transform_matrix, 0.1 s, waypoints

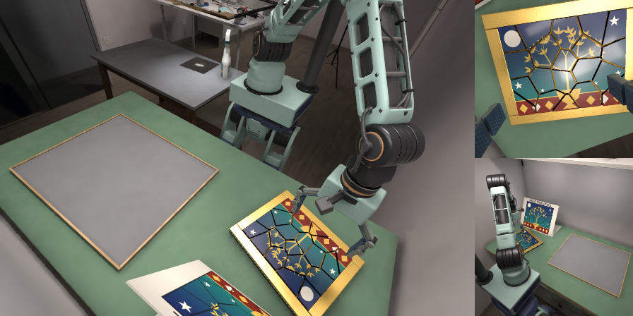R 402 396 144, 1 1 -100, -17 -98 -1, 138. Base. Camera 754 327 628, -62 -33 -71, -56 82 11
matrix: 0.985 -0.173 0.007 0.402 -0.173 -0.985 0.006 0.396 0.006 -0.007 -1.000 0.144; gripper: 0.138
base: 0.000 0.000 0.000

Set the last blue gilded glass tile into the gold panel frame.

matrix: 0.987 -0.160 0.006 0.367 -0.160 -0.987 0.007 0.397 0.005 -0.007 -1.000 0.195
base: 0.000 0.001 -0.001
